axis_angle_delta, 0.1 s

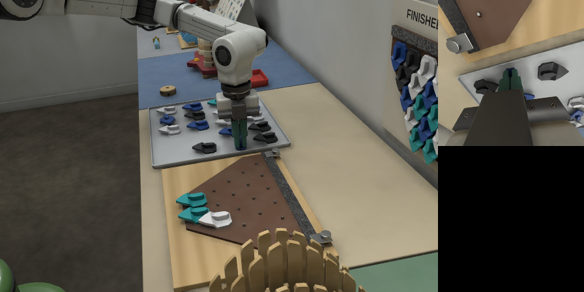R 799 -25 824, -1 0 -100, -99 11 1, 7. Base. Camera 627 -957 1334, 11 87 -48, 98 -18 -10

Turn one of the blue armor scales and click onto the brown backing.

position: 0.0 -0.1 1.3; rotation: 0.12 0.09 0.99 0.2; gripper: 0.0
